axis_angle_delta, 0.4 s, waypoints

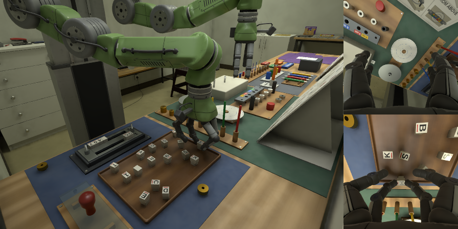R 529 80 839, 0 0 -100, -99 -15 0, 46, tips 18 -31 131, 18 31 130, -18 16 149, -18 -16 149. L 466 364 995, 0 0 -100, 57 -82 0, 126, tips 18 74 147, 18 -74 147, -18 -74 147, -18 74 147. Base. Camera 842 -270 1172, -69 57 -45, 65 76 -3

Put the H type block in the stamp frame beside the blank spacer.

right position: -1.6 -1.1 3.2; rotation: -0.03 -0.04 -1.00 10.5; gripper: 4.6; thumb: 0.0 0.0 -0.1; index: 0.0 0.0 0.0; middle: 0.0 -0.6 -0.2; ring: 0.0 0.6 -0.2
left position: 0.0 0.0 0.0
base: 0.0 0.0 0.0
